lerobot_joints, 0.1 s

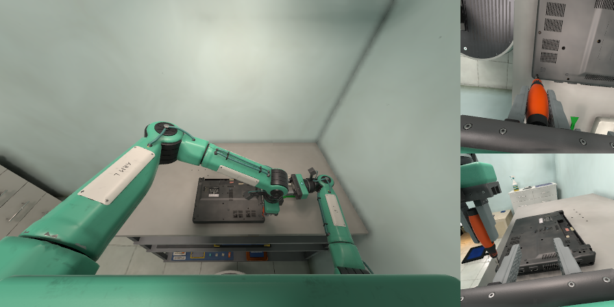R joints 10 18 6 79 -81 99 -90, 525 -229 118, -1 99 -12, 100 1 0, 50. L joints 82 -6 -112 92 80 -70 7, 416 -154 121, 0 0 -100, 100 -7 0, 26. Torso joints 766. Base. Head 0 46. Camera 135 -2 758, 69 0 -72, 0 -100 0
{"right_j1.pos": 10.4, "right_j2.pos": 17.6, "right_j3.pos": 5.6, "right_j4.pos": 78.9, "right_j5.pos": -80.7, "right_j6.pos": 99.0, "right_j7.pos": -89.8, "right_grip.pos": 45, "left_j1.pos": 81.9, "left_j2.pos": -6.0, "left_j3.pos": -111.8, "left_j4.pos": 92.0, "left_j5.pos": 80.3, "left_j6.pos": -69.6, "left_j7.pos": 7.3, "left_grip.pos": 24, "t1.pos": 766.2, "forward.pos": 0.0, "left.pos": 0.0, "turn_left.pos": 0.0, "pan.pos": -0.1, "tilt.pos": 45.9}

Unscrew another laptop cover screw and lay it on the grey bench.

{"right_j1.pos": 10.5, "right_j2.pos": 17.6, "right_j3.pos": 5.6, "right_j4.pos": 78.7, "right_j5.pos": -80.7, "right_j6.pos": 99.0, "right_j7.pos": -89.9, "right_grip.pos": 45, "left_j1.pos": 79.6, "left_j2.pos": -5.2, "left_j3.pos": -110.5, "left_j4.pos": 91.5, "left_j5.pos": 78.7, "left_j6.pos": -70.8, "left_j7.pos": 37.0, "left_grip.pos": 0, "t1.pos": 766.9, "forward.pos": -0.1, "left.pos": -0.1, "turn_left.pos": 0.0, "pan.pos": -0.1, "tilt.pos": 45.9}
